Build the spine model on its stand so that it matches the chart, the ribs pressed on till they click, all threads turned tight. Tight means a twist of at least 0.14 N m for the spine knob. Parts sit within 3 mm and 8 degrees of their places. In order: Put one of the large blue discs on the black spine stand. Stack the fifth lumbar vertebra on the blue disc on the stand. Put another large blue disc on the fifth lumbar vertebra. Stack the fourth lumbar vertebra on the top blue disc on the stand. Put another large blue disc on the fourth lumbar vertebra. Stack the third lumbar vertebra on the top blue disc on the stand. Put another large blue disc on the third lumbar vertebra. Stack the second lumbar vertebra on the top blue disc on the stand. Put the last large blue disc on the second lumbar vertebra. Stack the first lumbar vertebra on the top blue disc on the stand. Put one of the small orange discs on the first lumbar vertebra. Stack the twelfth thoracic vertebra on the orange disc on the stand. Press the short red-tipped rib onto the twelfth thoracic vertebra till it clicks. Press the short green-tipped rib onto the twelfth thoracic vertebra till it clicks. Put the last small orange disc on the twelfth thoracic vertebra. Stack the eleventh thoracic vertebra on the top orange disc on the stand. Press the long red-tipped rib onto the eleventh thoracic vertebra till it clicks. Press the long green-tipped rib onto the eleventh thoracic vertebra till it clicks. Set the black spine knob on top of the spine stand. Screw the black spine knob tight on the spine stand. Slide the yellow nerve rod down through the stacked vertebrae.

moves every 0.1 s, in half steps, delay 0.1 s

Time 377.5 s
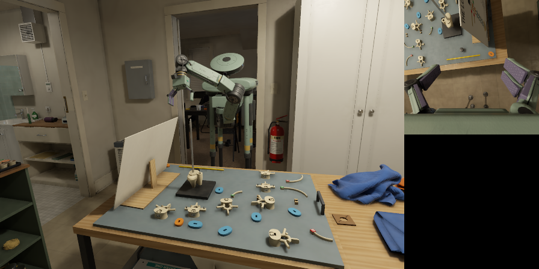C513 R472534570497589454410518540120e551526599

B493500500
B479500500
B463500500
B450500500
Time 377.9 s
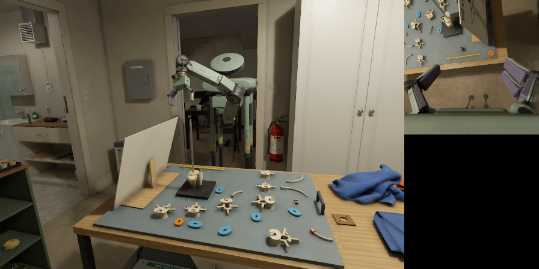C513 R473535572497589455410518540120e552526602

B442500500
B440500500
B444500500
B455500500
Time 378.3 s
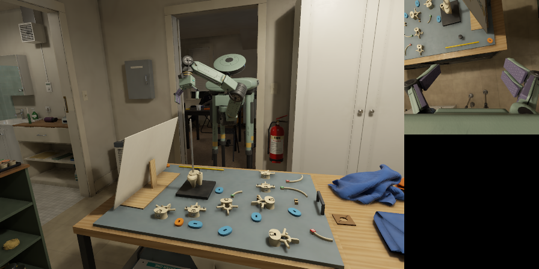C513 R480534594497589454410518540120e559526623

B467500500
B483500500
hold
hold
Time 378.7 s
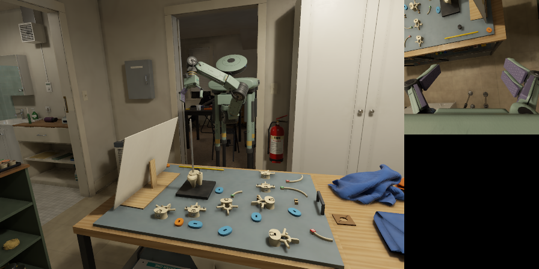C513 R485534609497589454410518540120e564526637

hold
hold
hold
hold
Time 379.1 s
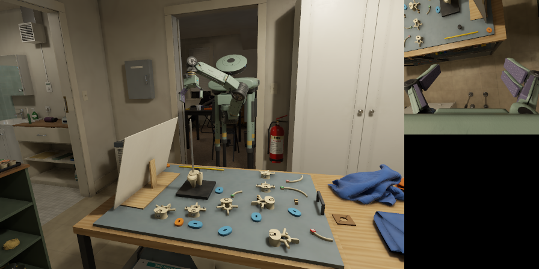C513 R485534608497589454410518540120e564526637

hold
B506500500
B518500500
B534500500
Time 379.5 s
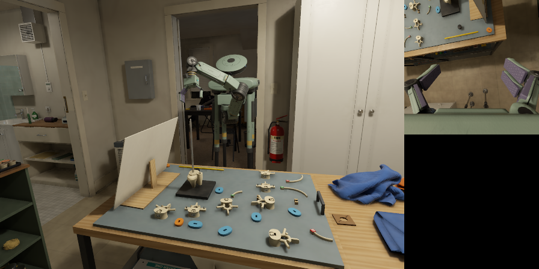C513 R485534607497589454410518540120e563526634

B547500500
B556500500
B558500500
B556499500
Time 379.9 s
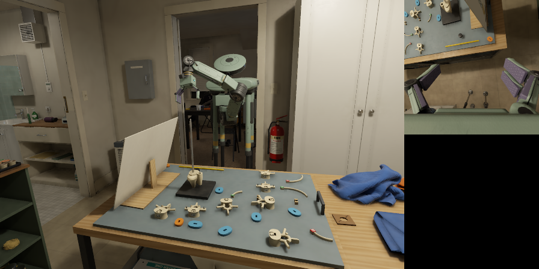C513 R478534588497589454410518540120e556526614

B549499500
B536500500
B520500500
hold
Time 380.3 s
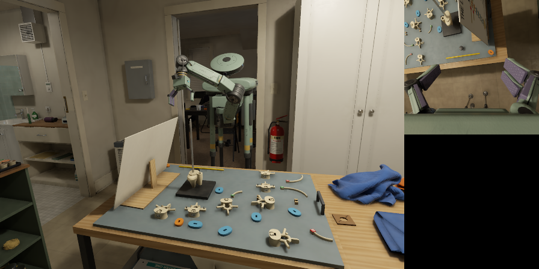C513 R472534570497589455410518540120e550526598

hold
hold
hold
hold
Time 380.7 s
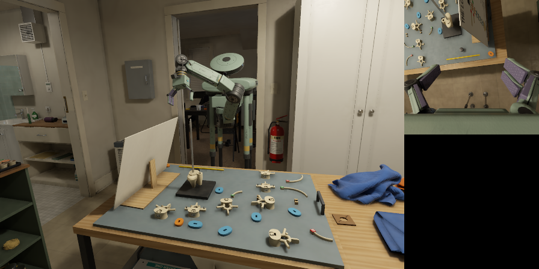C513 R472534570497589454410518540120e551526599

hold
hold
B496500500
B485500500
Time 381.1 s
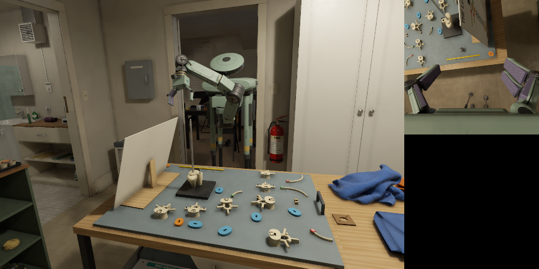C513 R472534570497589454410518540120e551526599

B470500500
B455500500
B445500500
B440500500
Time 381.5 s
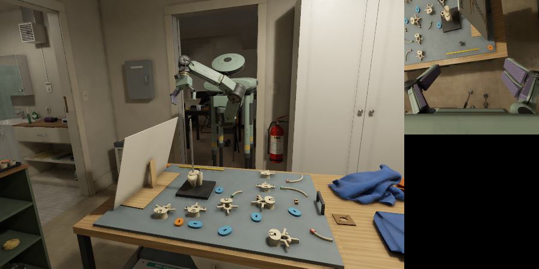C513 R477534586497589455410518540120e556526615

B442500501
B449500501
B461500500
B477500500
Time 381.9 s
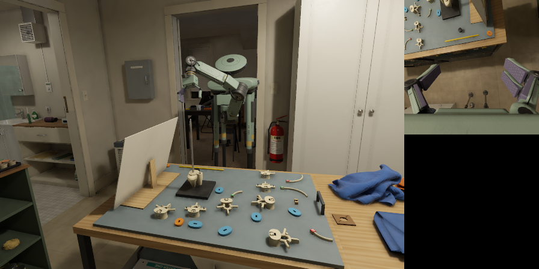C513 R484534607497589454410518540120e563526635

hold
hold
hold
hold
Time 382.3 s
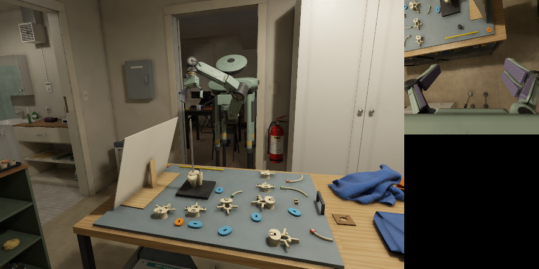C513 R485534607497589454410518540120e564526637

hold
hold
hold
B503500500
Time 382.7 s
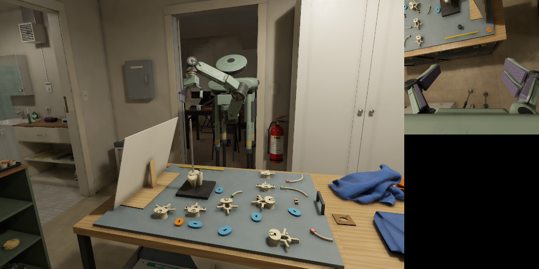C513 R485534608497589454410518540120e564526637

B512500500
B527500500
B542500500
B554499500
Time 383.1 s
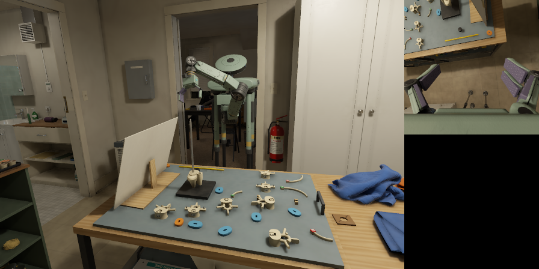C513 R483534602497589454410518540120e562526632

B559499500
B558499500
B553500500
B541500500
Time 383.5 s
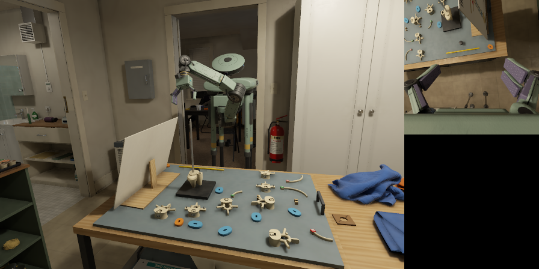C513 R474534576497589455410518540120e553526605

B527500500
hold
hold
hold
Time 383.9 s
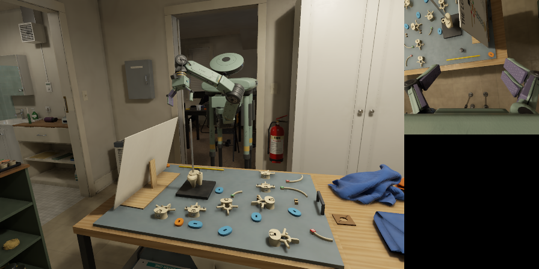C513 R471534569497589455410518540120e550526598

hold
hold
hold
hold
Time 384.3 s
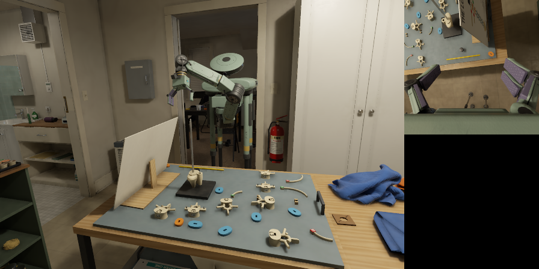C513 R472534570497589454410518540120e551526599

B499500500
B490500500
B476500500
B460500500
B448500500
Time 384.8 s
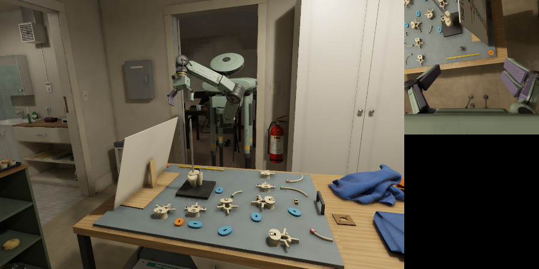C513 R473535575497589455410518540120e553526607

B441500500
B441500500
B446500500
B455500500
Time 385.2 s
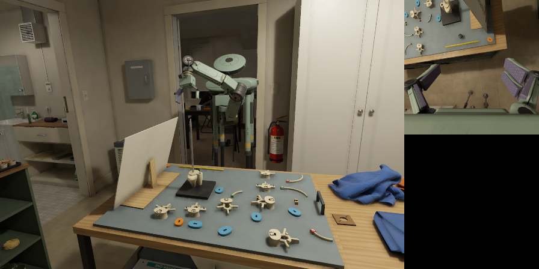C513 R481534598497589454410518540120e561526630

B470500500
B486500500
hold
hold
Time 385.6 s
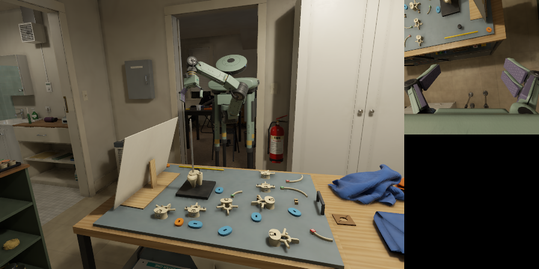C513 R485534609497589454410518540120e564526638

hold
hold
hold
hold
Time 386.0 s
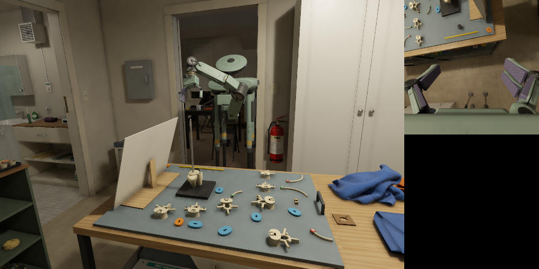C513 R485534608497589454410518540120e563526637

B501500500
B508500500
B521500500
B537500500
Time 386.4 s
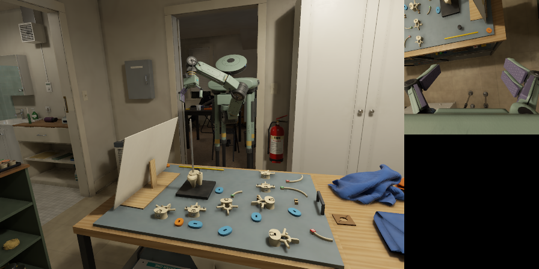C513 R484533606497589454410518540120e562526634

B550500500
B557500500
B559500501
B554500501
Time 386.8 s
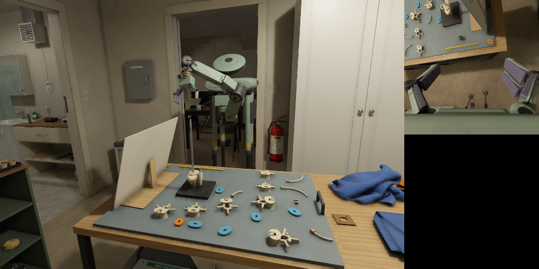C513 R477534587497589454410518540120e557526619

B545499500
B531499500
B516500500
hold
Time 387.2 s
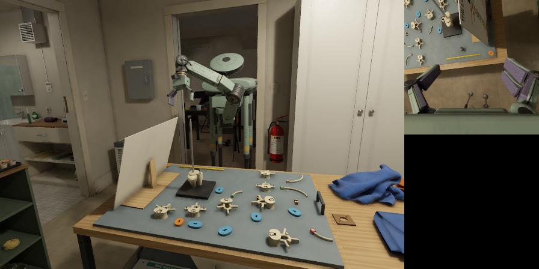C513 R471535570498589455410518540120e551526599

hold
hold
hold
hold
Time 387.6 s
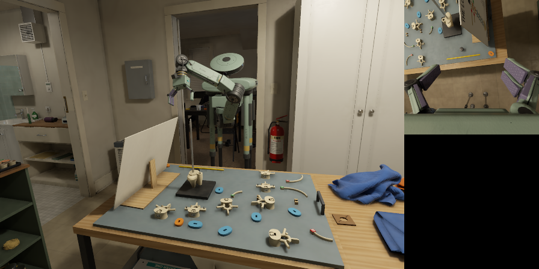C513 R472534571497589454410518540120e551526600

hold
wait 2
B497500500
B488500500
B473500500
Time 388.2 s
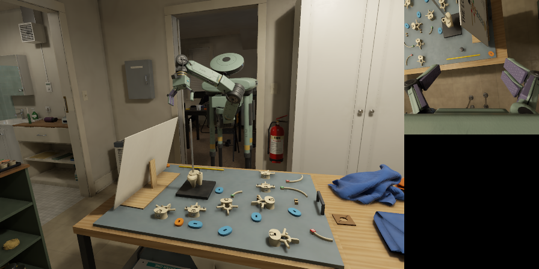C513 R472534571497589455410518540120e551526601

B457500500
B445500500
B440500500
B441500500
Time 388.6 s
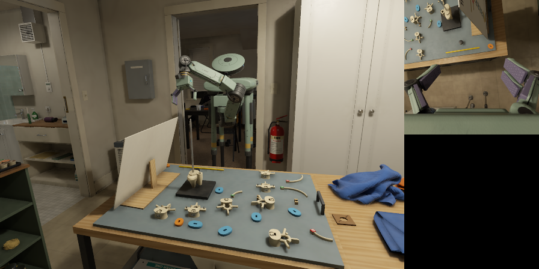C513 R478534588497589454410518540120e558526620

B448500500
B459500500
B475500500
hold
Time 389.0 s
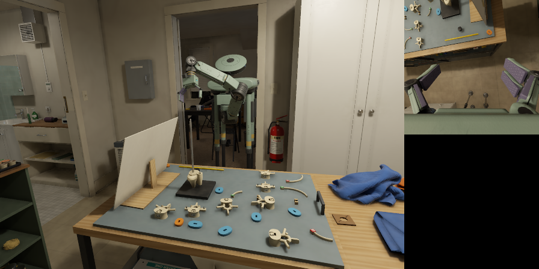C513 R484534607497589454410518540120e563526635

hold
hold
hold
hold
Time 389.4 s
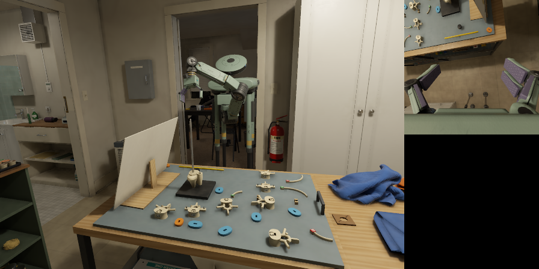C513 R485534608497589454410518540120e564526637

hold
hold
B502500500
B511500500
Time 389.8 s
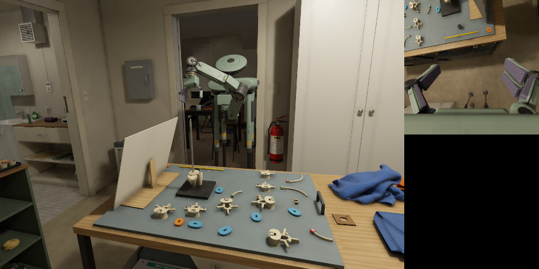C513 R485534608497589454410518540120e563526637

B525500500
B541500500
B553499501
B559499501
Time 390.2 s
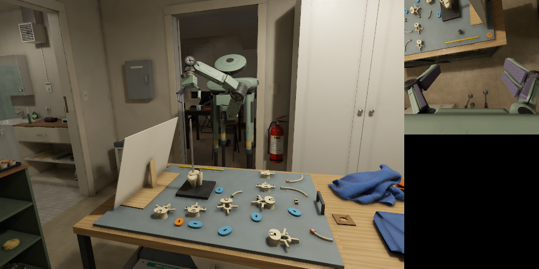C513 R480534594497589454410518540120e559526623

B559499501
B554500500
B544500500
B527500500
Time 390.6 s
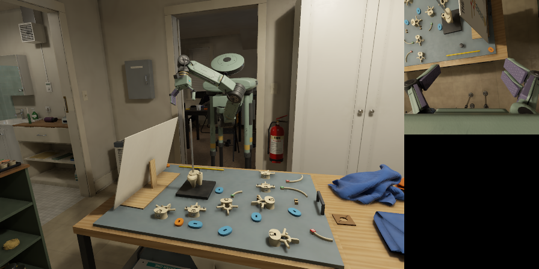C513 R473535572498589455410518540120e552526602

B511500500
hold
hold
hold
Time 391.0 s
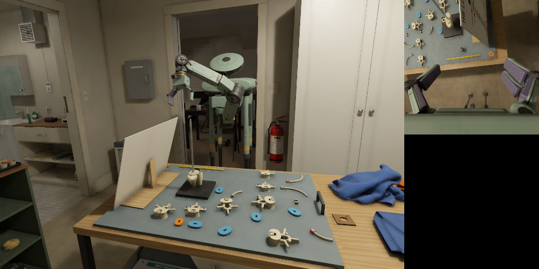C513 R472534570497589454410518540120e551526599

hold
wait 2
B496500500
B485500500
B469500500
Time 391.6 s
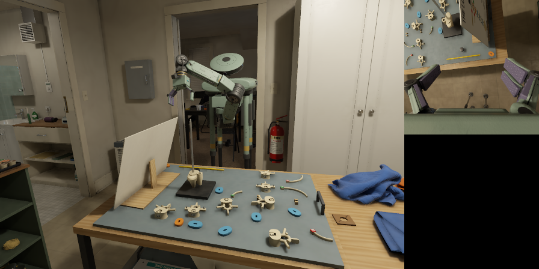C513 R472534571498589455410518540120e551526602

B455500500
B446500500
B442500500
B443500500
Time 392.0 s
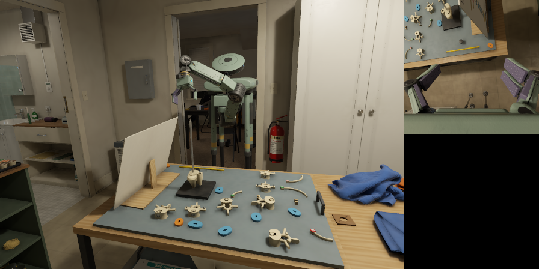C513 R478534589497589454410518540120e558526621

B448500500
B461500500
B476500500
hold
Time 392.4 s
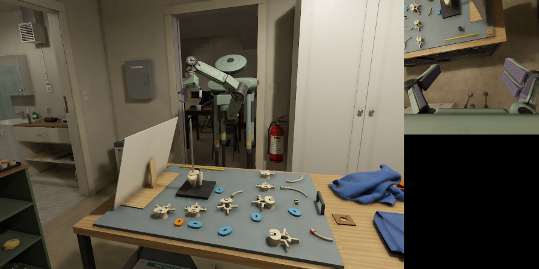C513 R485534608497589454410518540120e564526638

hold
hold
hold
hold
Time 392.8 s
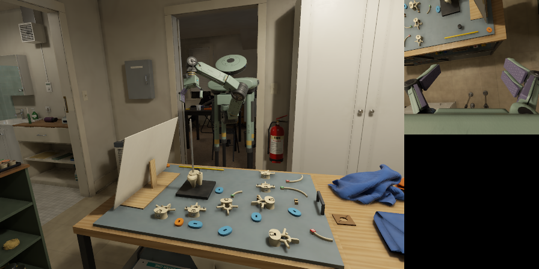C513 R485534608498589454410518540120e564526637

hold
hold
B503500500
B512500500
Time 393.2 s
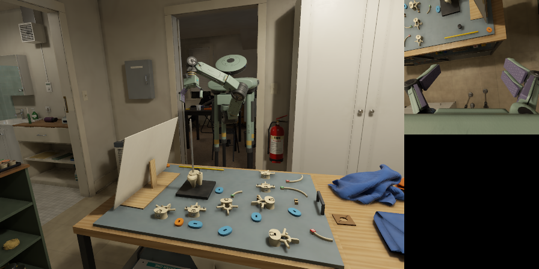C513 R485534608497589454410518540120e563526637

B527500500
B543500500
B555500500
B560500500
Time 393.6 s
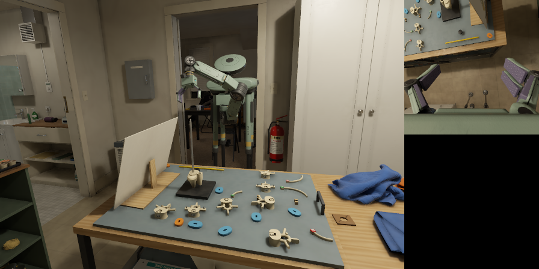C513 R480534594497589454410518540120e559526623

B559500501
B553500501
B541499500
B524499500
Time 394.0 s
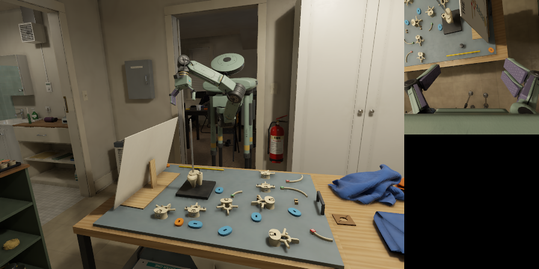C513 R473535572498589455410518540120e552526602

B509500500
hold
hold
hold
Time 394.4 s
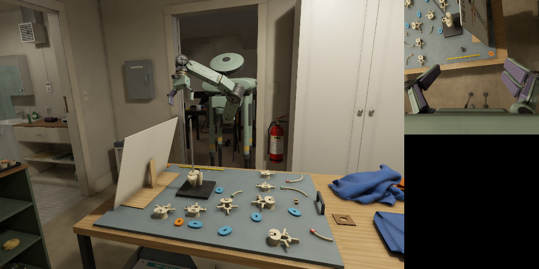C513 R472534571498589454410518540120e551526600

hold
hold
hold
B498500500
B489500500
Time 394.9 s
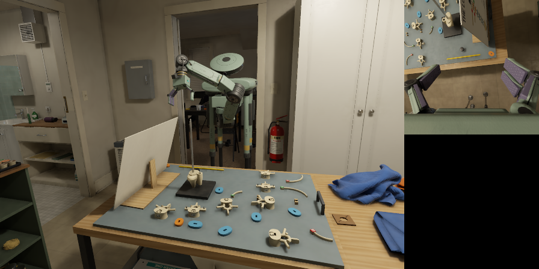C513 R472534570498589454410518540120e551526600

B474500500
B458500500
B446500500
B441500500
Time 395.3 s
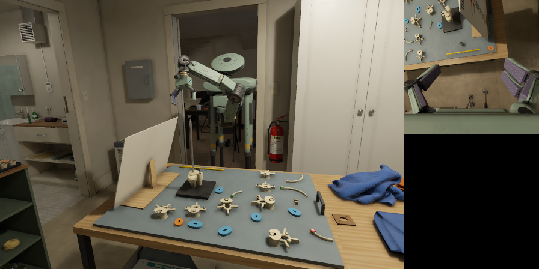C513 R477534585498589455410518540120e556526614

B442500500
B447500500
B457500499
B472500499
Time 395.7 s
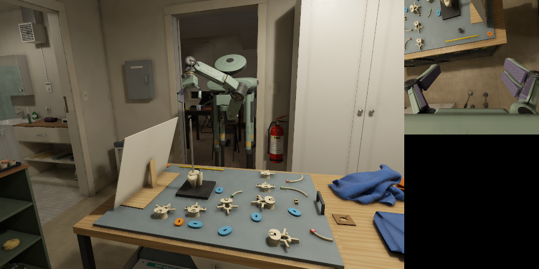C513 R484534606497589454410518540120e563526635

B488500500
hold
hold
hold
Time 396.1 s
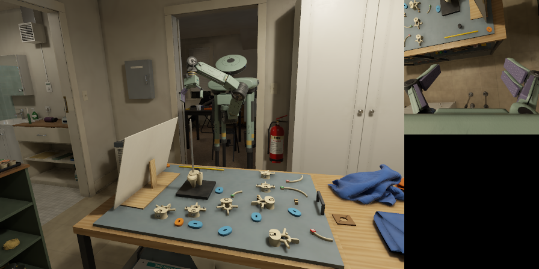C513 R485534608497589454410518540120e564526638

hold
hold
hold
B501500500
B509500500
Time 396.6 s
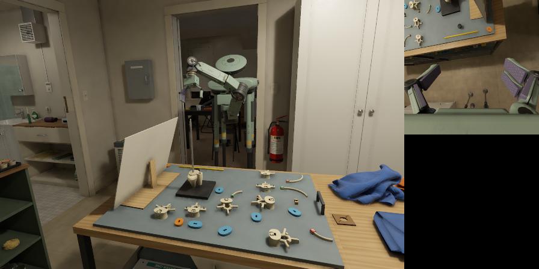C513 R485534609498589454410518540120e564526638

B522500500
B538500500
B551500501
B558500501
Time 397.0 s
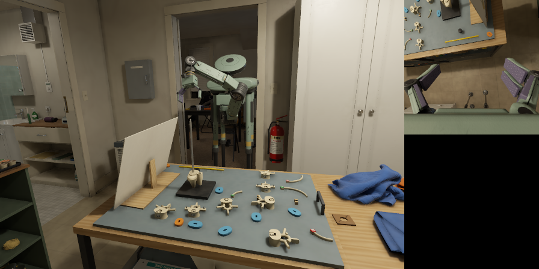C513 R481534596497589454410518540120e560526625

B560500501
B556500500
B545499500
B530499500
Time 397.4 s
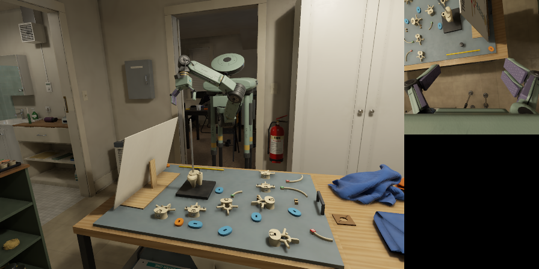C513 R473535573498589455410518540120e552526603

B514500500
hold
hold
hold
